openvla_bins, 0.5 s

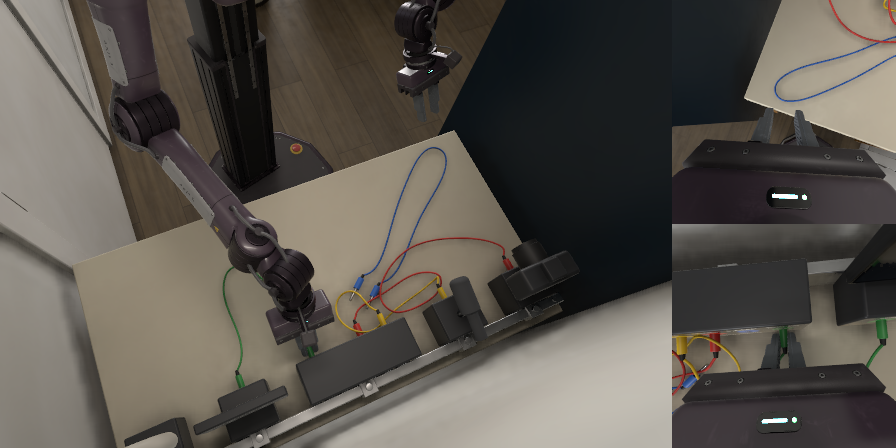R -53 237 892, 12 74 66, -91 34 -22, 10. L 211 -257 1061, 25 69 67, -78 56 -29, 30. Base. Camera 975, 8 -37 -92

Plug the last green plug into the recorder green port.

126 124 132 128 128 128 0 128 129 128 128 128 128 70 128 128 128
